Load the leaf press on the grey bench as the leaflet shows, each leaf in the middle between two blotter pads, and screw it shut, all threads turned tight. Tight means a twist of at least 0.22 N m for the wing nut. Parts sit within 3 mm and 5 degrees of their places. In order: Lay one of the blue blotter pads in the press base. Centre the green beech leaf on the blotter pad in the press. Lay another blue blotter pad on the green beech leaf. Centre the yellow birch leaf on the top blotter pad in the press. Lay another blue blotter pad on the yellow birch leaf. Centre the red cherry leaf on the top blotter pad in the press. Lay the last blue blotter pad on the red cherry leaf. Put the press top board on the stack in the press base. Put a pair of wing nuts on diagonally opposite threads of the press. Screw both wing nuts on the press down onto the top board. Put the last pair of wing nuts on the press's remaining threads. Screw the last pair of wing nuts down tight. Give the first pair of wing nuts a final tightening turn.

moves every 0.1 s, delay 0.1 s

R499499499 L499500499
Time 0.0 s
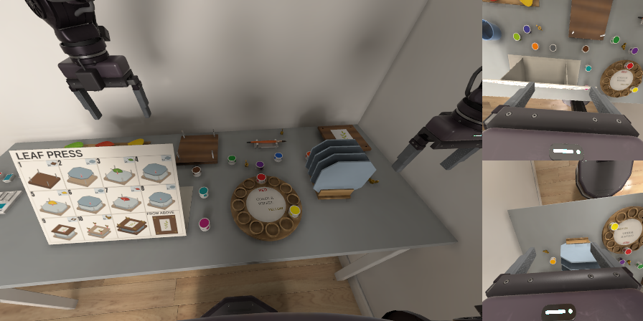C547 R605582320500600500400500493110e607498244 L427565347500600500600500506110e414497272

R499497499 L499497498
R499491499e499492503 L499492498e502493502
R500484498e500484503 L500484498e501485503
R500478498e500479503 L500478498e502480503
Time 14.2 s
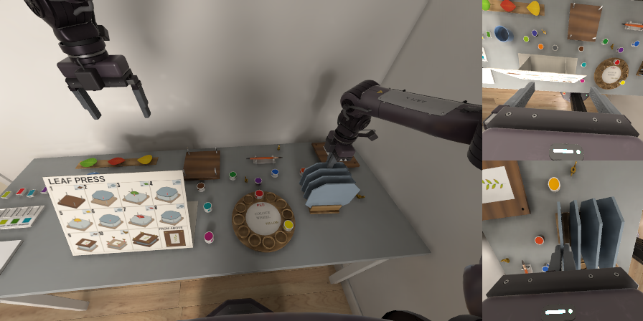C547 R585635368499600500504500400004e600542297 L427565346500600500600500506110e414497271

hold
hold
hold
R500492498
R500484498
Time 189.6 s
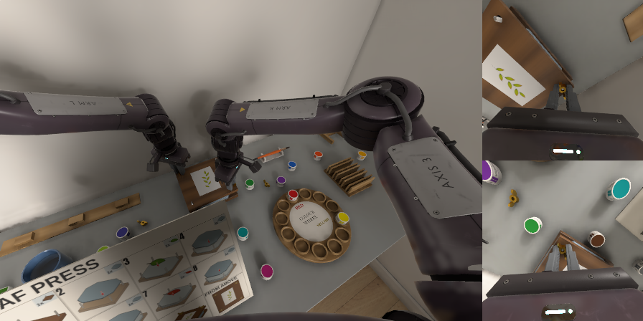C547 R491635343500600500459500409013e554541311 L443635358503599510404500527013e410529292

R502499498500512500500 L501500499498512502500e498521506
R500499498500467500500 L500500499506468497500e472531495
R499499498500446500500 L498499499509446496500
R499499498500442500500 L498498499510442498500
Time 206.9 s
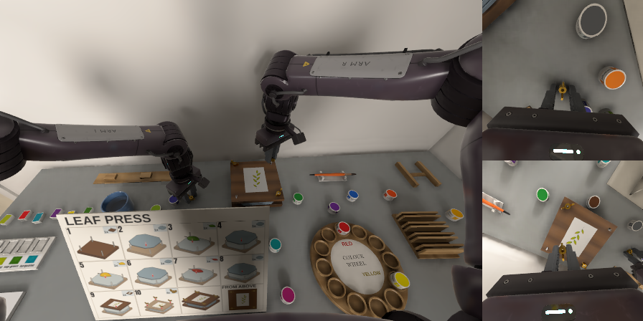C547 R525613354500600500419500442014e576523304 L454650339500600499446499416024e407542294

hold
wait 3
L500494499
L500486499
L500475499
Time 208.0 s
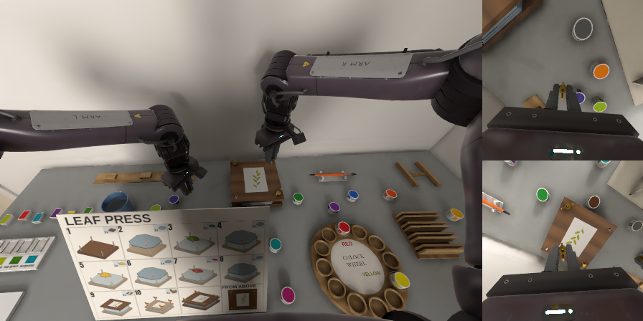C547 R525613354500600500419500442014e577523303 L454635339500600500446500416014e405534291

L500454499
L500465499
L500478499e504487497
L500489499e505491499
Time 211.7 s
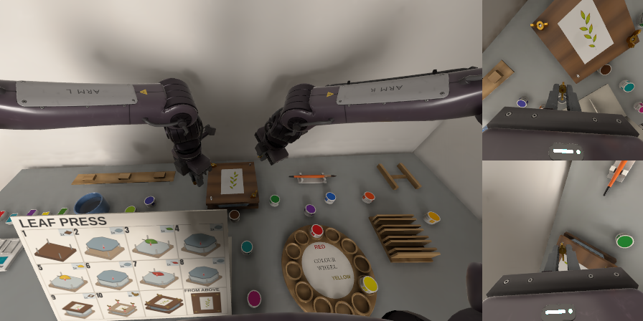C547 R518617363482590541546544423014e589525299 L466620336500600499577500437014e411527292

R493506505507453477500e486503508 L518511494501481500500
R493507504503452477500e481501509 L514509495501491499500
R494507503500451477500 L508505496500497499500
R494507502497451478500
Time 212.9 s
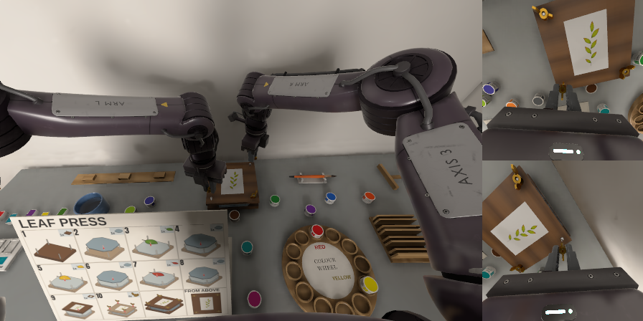C547 R511626368498600502544499590014e555531309 L475626333500600499596500473014e416531296

hold
hold
hold
hold
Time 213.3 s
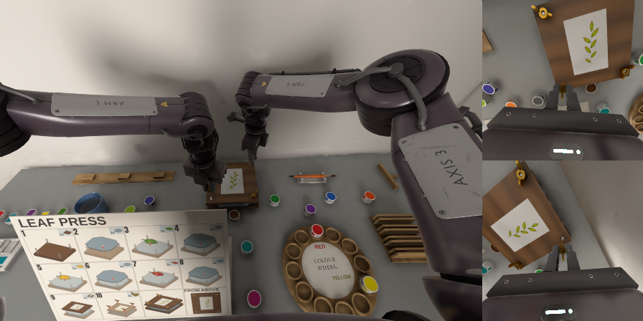C547 R511626368499600500539500592014e555532309 L475626333500600499596500473014e416531296

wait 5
R501500498
hold
hold
R501499499
hold
R500500499 L500500498
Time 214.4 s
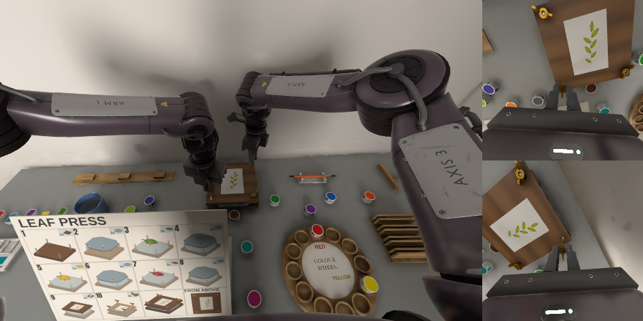C547 R511626368499600500539500592014e555532309 L475626333500600499596500473014e416531296

R498504499 L500504496
R496509500 L500509494
R496513501 L500513494
R497513501 L500514495
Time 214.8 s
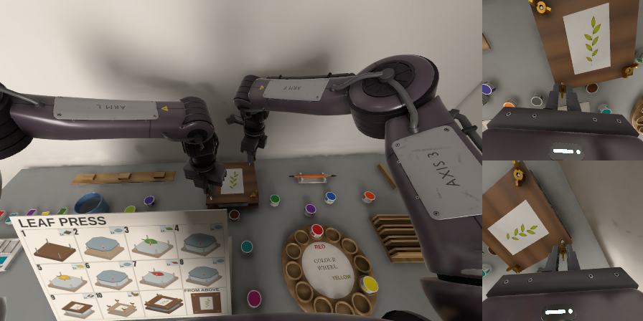C547 R510628368499600500539500592014e554533310 L475628332500600499596500473014e415533296

R498510500 L500511497
R500507499 L500507498
R501504498 L500504499
R501502498 L500502499
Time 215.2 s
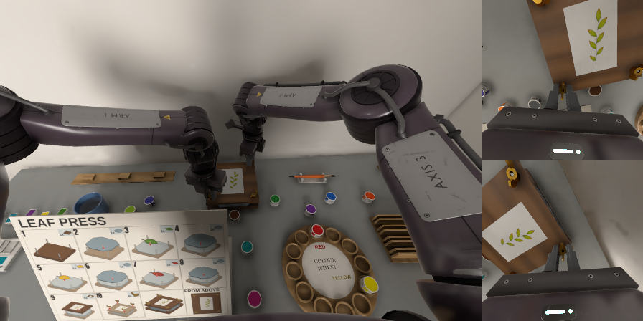C547 R509633369499600500539500592014e552537310 L475633330500600499596500473014e415535297

R501501499 L500501499
hold
hold
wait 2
R500500499503524504500 L500500499500524501500e506493501
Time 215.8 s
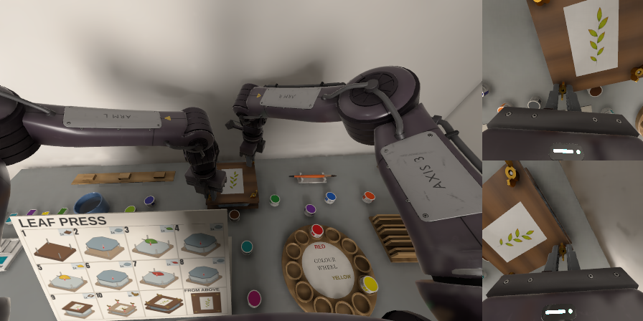C547 R509634369499600500539500592014e552537311 L475634331500600500596500473014e415536297

R500500499506548508500 L500500499500549500500
R500500499507557507500 L500500499500558500500e508486499
R501500499506558504500 L500500499500559500500
R501500499503559502500 L500500499500559500500
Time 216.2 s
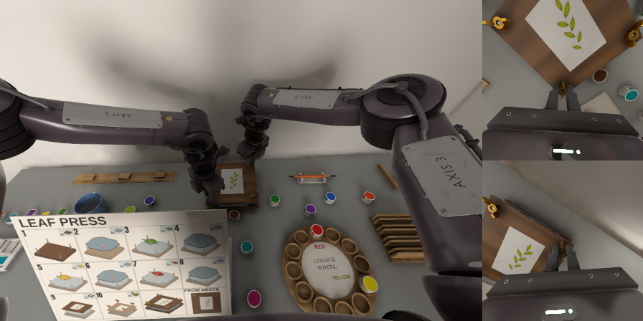C547 R509634369494599508576500565014e562541311 L475634331500600499574499433014e417532297

R501500499500559501500e483512503 L500500499500559500500e511485499
R501500499495559501500e472506502 L500500499500559500500
R501500498492559503500e468503501 L500500499500559500500e507494500
R500500498492558505500e476504500 L500500499500559500500
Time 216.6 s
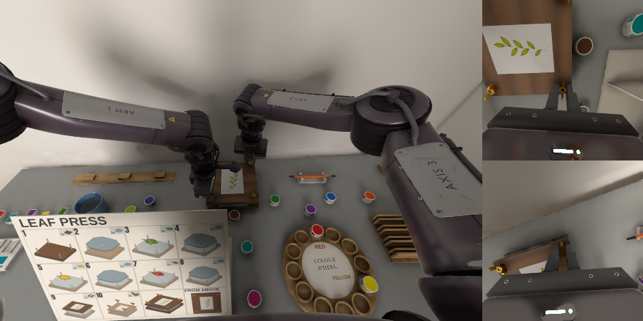C547 R509634369503599511596500471014e558544312 L475634331500600500482500402014e422525296

R500500499494558505500e485504500 L501500499500559500500e502501501
R501500499497558504500e491504500 L501500499500559500500e497507502
R501500499500559501528e496503500 L501500499500559500528
R501500499500559500500e496502500 L501500499500559500500e502502502
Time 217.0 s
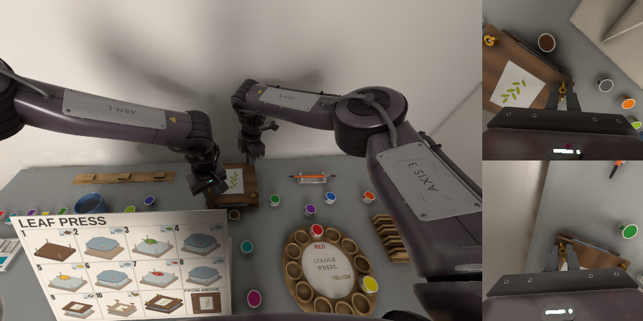C547 R509634369500600500538500408014e552545312 L475634331500600500412500453014e422525296

R501500499500551500500e495501500 L501500499499551500500
R500500499500510500500 L501500499499509500500
R500500499500465500500 L501499499500465500500
R501498498500444500500 L500499499501445500500
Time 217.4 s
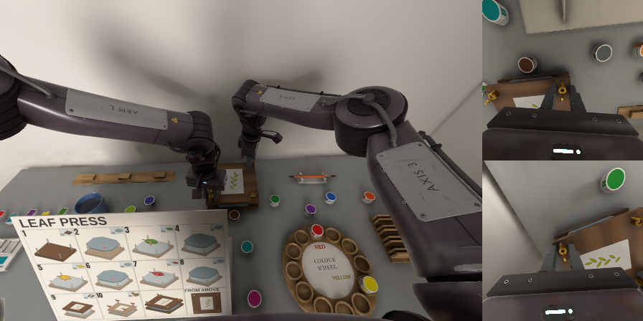C547 R509635369500600499481499402031e552544312 L475635331499600499400499508032e423525296

R500498498501441500500 L500499499501441500500
R500499498503441497500 L500499498500441500500
R501499498505442495500e496490498 L500499499500441500500e495514502
R501499499507442495500e507493499 L500499499500441500500e499509502
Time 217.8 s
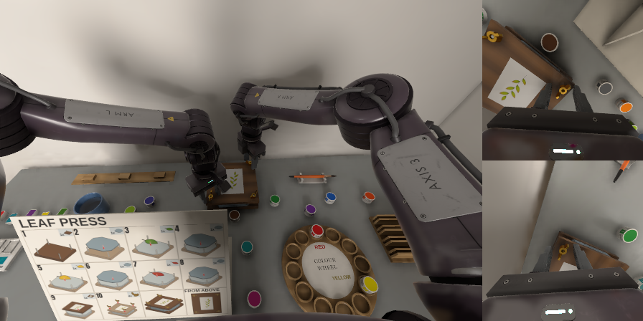C547 R509635369502600502563500422042e551539311 L475635331500600499429500430042e418532297

R501499499508442496500e516493499 L500499499500441501500
R501499499506442498500e519495499 L501499499500441501500
R501499499503442500500 L501500498500441500500
R500499499499442500500 L500500499500441500500e498508501
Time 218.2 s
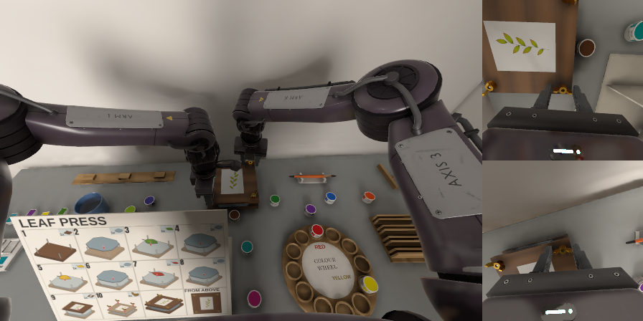C547 R509634369501599514600499499042e557535310 L475634331500600499511499401042e416536297

R500499498495442498460 L499500499500441501460e502501501
R499499498493442494460 L500499499500442501460e504496501
R500499499493446492460 L500499498501445500460e503499501
R500498499496466495500 L500499499501466500500
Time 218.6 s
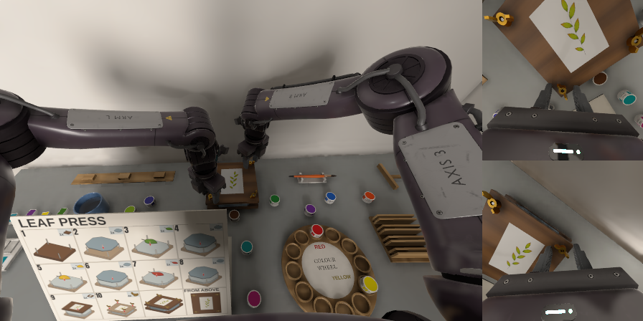C547 R509635369495600505564499577042e553531309 L475634331500600499584500446042e415538297

R500498499499488498468 L500500499500488500500
L501499498500498500467
L501499498
hold
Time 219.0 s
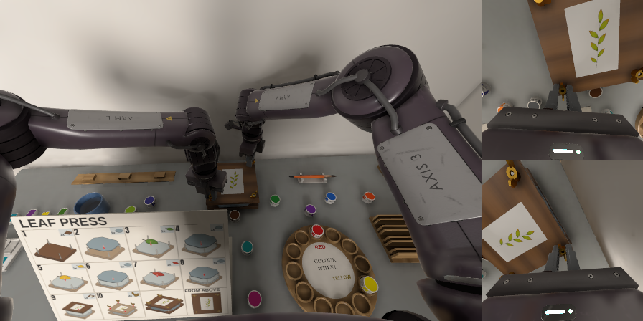C547 R509634369499600500537500593013e547530308 L475635331500600500597500474014e415538297

hold
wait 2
R500500498503525505500e523514506 L500499498500525500500e505494500
R501500498507549508500e543525509 L500499498500550500500
R501500499507558508500 L501499499500559500500
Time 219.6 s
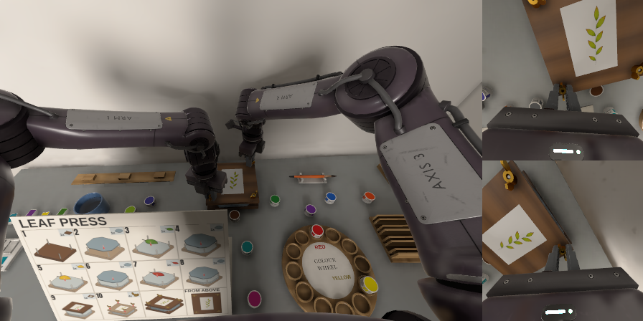C547 R509634369497600502551499586013e552532309 L475635331500600500592500460013e416537297

R501500498505559505500 L501499499500559500500
R501500499503559502500 L501499499500559500500e511486500
R501500498500559500500 L501499499500559500500
R500500498496559501500e475514503 L501499499500559500500e511485499
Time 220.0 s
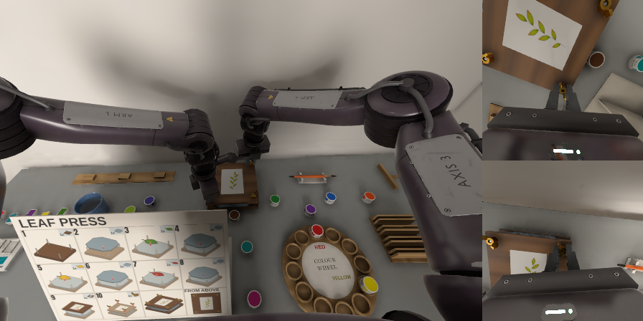C547 R509634369498599514599500515013e562539311 L475635331500600500527500404013e418531297

R500500498492558503500 L501499499500559500500
R500500498492558505500e477513501 L501499499500559500500
R499500498494558506500e487506500 L501499499500559500500e506495500
R499500498497558505500e493504500 L501499498500559500500e501503501
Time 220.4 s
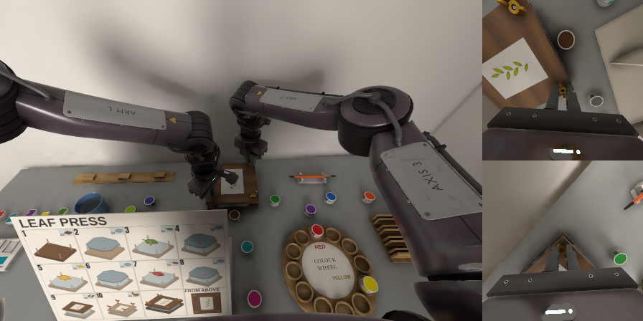C547 R509634369504600503574500433013e553545312 L475635331500600500441500419013e422525296

R499500499499559502529e494503500 L501499498499559500529
R499500499500559500500e495503500 L501499498499559500500e502501501
R499500499501551500500e496501500 L501499499500551500500e496508502
R499500499500509500500e495494499 L500499499500509500500e492516504
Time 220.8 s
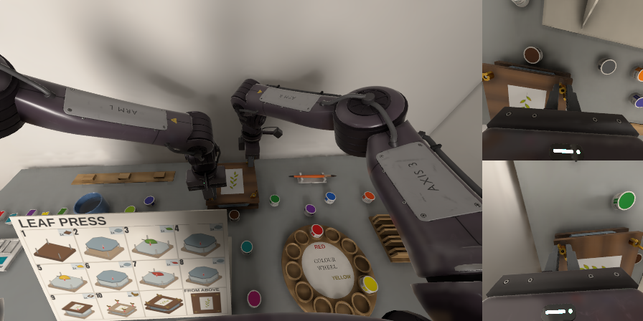C547 R509634369501600499494499400013e552545312 L475635331500600500400500496013e422524296

R500500499500465501500 L499499500500465500500
R500498499500445500500 L499499499500445500500
R501499498501441499500 L500499499500441500500e493514502
R501499498502441497500e495492498 L500499499500441500500
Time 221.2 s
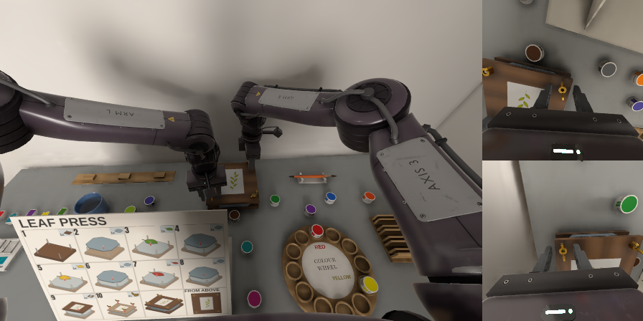C547 R509635369500600499522499402042e551541311 L475635331500600500405500468042e418531297

R501499499505441495500e499495499 L500499499500441500500e498510502
R500499499507442495500e508494499 L500500498500441501500
R501499499508442496500e516493499 L501500499500441501500
R501499499506442499500e520494499 L501499499500441500500e498512502
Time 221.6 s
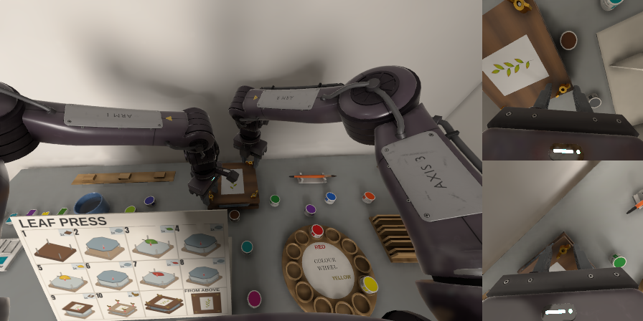C547 R509635369504600506585500447042e553536310 L475634331500600500456500410042e416535297

R500499499503442500500 L500499499500441500500e501503501
R500499499499442500500 L500500499501441501500e501502501
R500499498495441498460 L500500499501441501460e500504501
R500499499493442494460 L500499499500441500460e503499501
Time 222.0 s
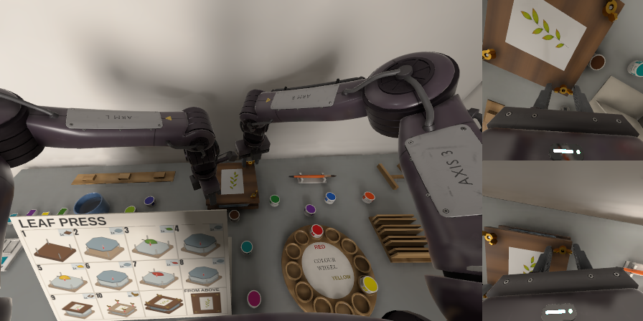C547 R509635369495599512591500542042e559532309 L475635331500600500553500415042e415538297

R500499499493446492460 L500499499500445499460
R500498498496467495500 L499499499500466500462e501503501
R500498498499489498500 L500500498
R502499499500498500471
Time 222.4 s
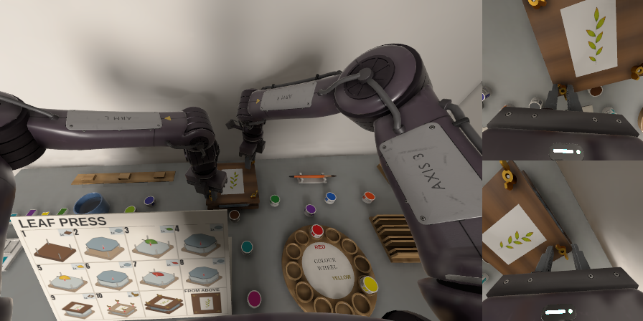C547 R509634369498600500542500591036e548530308 L475635331500600500595500470016e415538297

L500499499500500500500
hold
hold
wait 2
R500500499504525504500e523517507 L500499499500525500500
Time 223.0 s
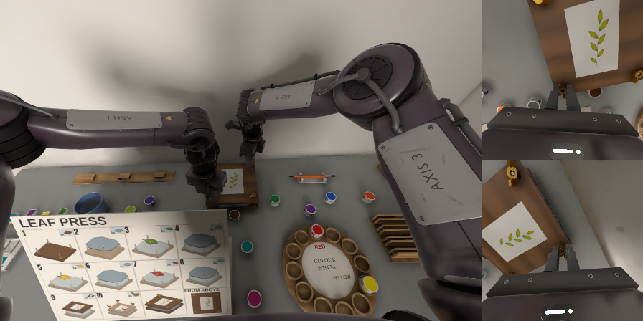C547 R509634369499600500537501593013e547530308 L475635331500600500597500474013e415538297

R500500499507550508500e544525509 L500499499500550500500
R502500499507558508500 L501499499500559500500
R502500499505559505500 L501499499500559500500e508487500
R502500499503560501500 L500499499500559500500
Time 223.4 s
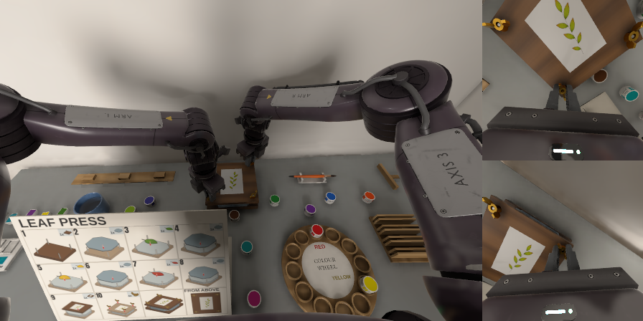C547 R508634369494599510582499557013e560536310 L475635331500600500566500425013e416535297

R501500499500559500500 L500499499500559500500e510485499
R501500499496559501500 L500499499500559500500
R501500499493559503500e474515502 L500499499500559500500
R501500499492558505500e479511501 L500499499500559500500
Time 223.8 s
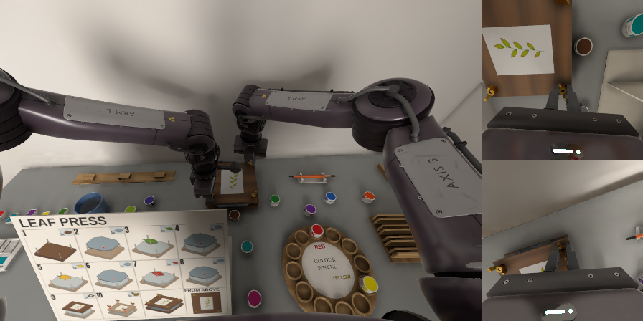C547 R509634369503599511596500471013e557542312 L475635331500600500482500402013e420528297

R501500499494558506500e486507500 L500499500500559500500e506495500
R500500499497559504500e493505500 L501499500500559500500e502501501
R500500499499559501529e495503500 L501499500500559500529e502501501
R500500499500559500500e496502500 L501499500499559500500e502501501
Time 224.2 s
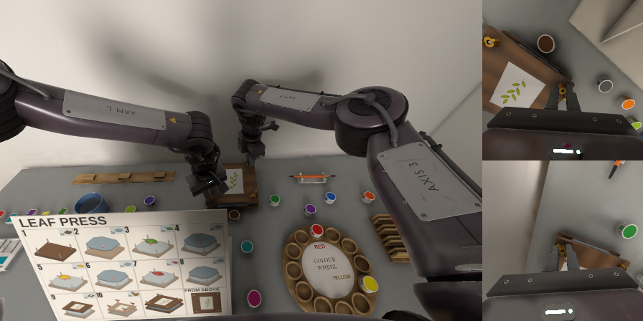C547 R509634369501600500537500407013e552545312 L475635331500600500412500453013e422525296

R500500499500551500500e496500500 L501499500499551500500
R500500499500509500500 L501499500500509500500
R501499499500464501500 L501499499500465500500
R501499498500444501500 L500500498500445500500
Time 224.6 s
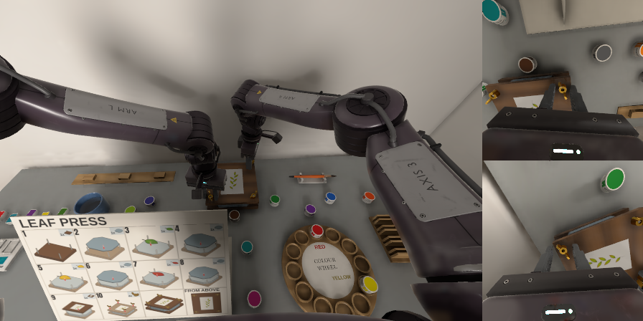C547 R509635369501600500481500402042e552544311 L475635331499600500400500509036e422524296

R500498498501441500500 L500499498501441500500
R500499498503442497500 L500499498501441500500
R501499499505442494500e496492498 L500500499500441500500
R501499499507442494500e506494499 L500500499500441500500e498511502
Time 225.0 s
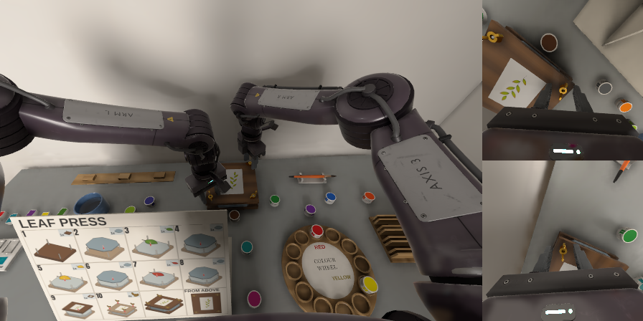C547 R509635369501600502562500422042e551539311 L475635331500600500429500430042e417532297

R501499499508442496500 L500499499500441500500
R501499499506442499500e519493499 L501499499500441500500e499510502
R500499499503442500500 L501499499500441500500
R501500499498442500500 L501499499500441501500e500508502
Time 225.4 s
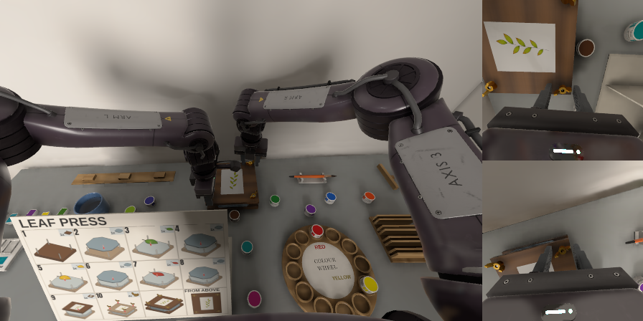C547 R509634369500599514600500499042e557534310 L475635331500600500511500401042e416537297

R500500498495441498460 L500500499500441500460e504499501
R499499498494443495460 L500500499500442500460
R500498498494447492460 L499499499500446500460e499507501
R500497499496466494465 L499499499500465500500
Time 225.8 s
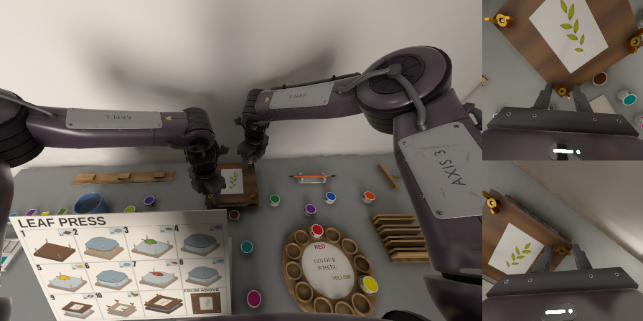C547 R509635369495600505564500577035e554530309 L475634331500600500584500446042e415538297

R499498499498488498500 L500499499500487500464
R501499499500498500500
hold
hold
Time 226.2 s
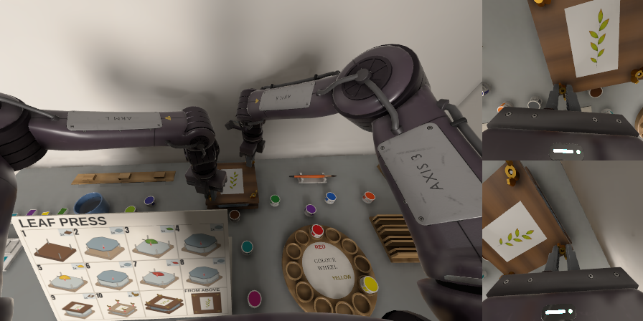C547 R509634369499600500538501593013e548530308 L475634331500600499597500475013e415539297

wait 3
L502499499
hold
hold
R500500499503525504500e523516506 L502499499500525500500
R500499499507549508500e545527509 L502499499500550500500
R502499499507557508500 L503499499500559500500
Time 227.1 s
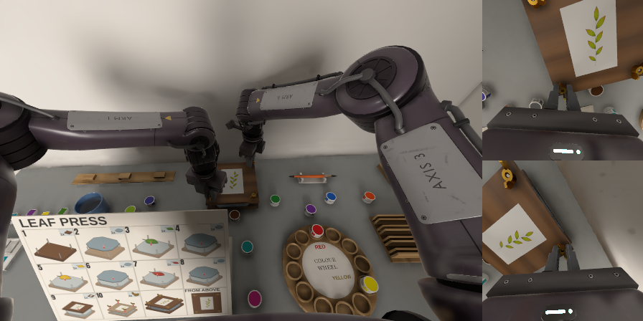C547 R509634369498600502551499586013e552532309 L475634331500600500592500460013e416539298

R502499499506559505500 L502499499500559500500e508487500
R501499499503559502500 L501499499500559500500
R500499499500559500500 L500499498500559500500e508485499
R500499499496559501500 L500499498500559499500
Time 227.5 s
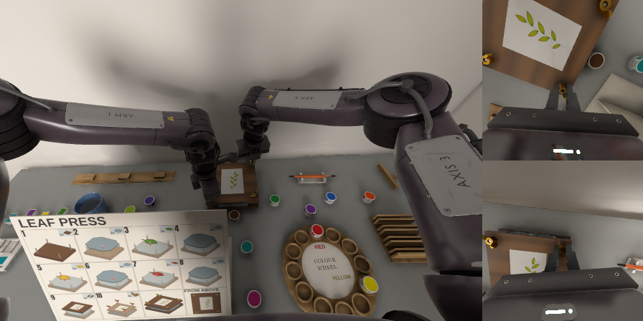C547 R509634369498599514599500515013e562540311 L475634331499600500527500404013e417533297

R500499499493558503500e474513502 L500499499499559500500
R501499498492558505500e476505500 L501499499500559500500
R501499498494558505500e486504500 L501499499500559500500
R501499498497559504500e492504500 L501499499500559500500e507494499
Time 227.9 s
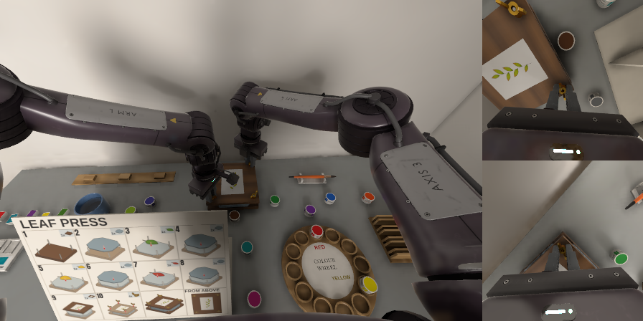C547 R509635369503600503574500433013e553545312 L475635331500600500441500419013e421527296

R501499498499559502529e495503500 L501499499500559500529e503498500
R501499498500559500500e495503500 L501499499500559500500e502501501
R501499498500551500500e495501500 L501499499500551500500e498506502
R501499498500509500500 L501499499500510500500
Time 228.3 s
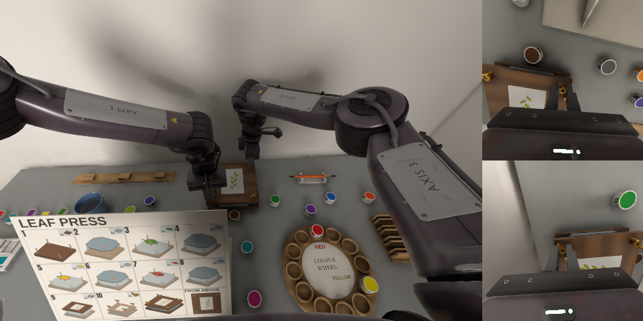C547 R509634369500600500494500400013e553545312 L475635331500600500400500495013e423524296

R501499498500465500500 L500499499500465500500
R500499498500445500500 L500499499500444500500
R500499499500441500500 L500500499500441500500
R500499499502441497500 L499500499500441500500
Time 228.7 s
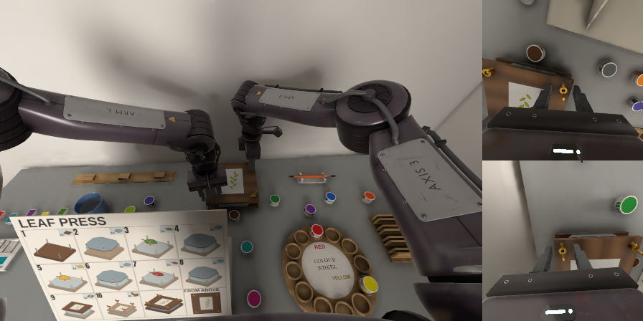C547 R509634369500600500511500401042e552542311 L475634331500600500402500478042e419530297

R501499499505441495500e497490498 L499499499500441500500e497511502
R501499498508442495500e508491499 L500499498500441500500e500507502
R501499498509442496500e517492499 L501499498500441501500
R501499499506442499500 L501500499500441501500
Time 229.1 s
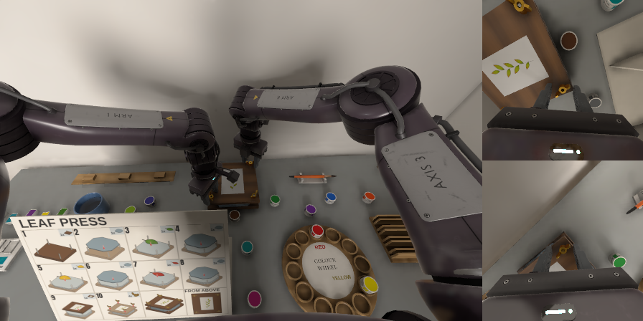C547 R509635369504600508590500456042e553536310 L475635331500600500466500406042e417535297

R500499500502442500500 L501500499500441500500e500505501
R500499499499442499500 L500500499500441500500
R500499498496442498460 L500499499500442500460e501503501
R500499498493443495460 L499499499500442500460e504497501
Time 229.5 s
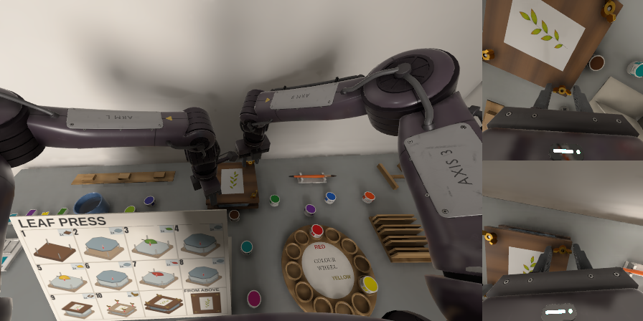C547 R509634369496599513595500532042e558531309 L475635331500600500543500410042e415538297

R500499499493447492460 L500499499500446500460e503498501
R500498499496466494461e475507500 L500500499500465500500
R500498499499488498500 L499500499500487500500
L501499499500498500469
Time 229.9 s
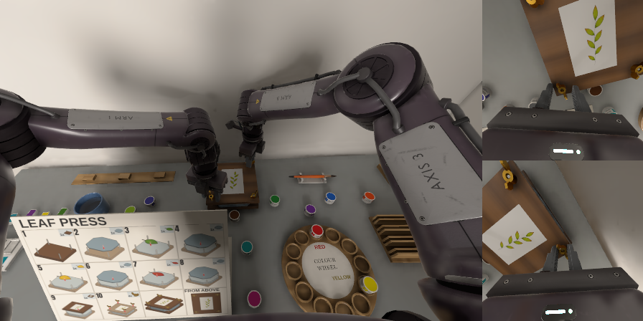C547 R509634369499600500540500592014e548530308 L476635331500600499596500472030e416538297

hold
hold
hold
R500500498503524505500e523515506 L501499498501525500500
R500500498506549508500e542527509 L501499498500550500500
